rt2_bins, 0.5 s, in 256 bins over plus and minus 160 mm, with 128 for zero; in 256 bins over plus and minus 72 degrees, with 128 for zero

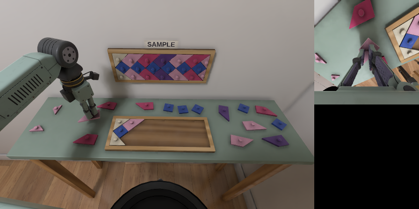R 597 274 63, 0 0 -100, -54 -84 0, 10. Base. Camera 235 2 510, 67 2 -74, 3 -100 0

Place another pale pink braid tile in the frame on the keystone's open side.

0 104 84 139 128 128 197 254 128 128 128
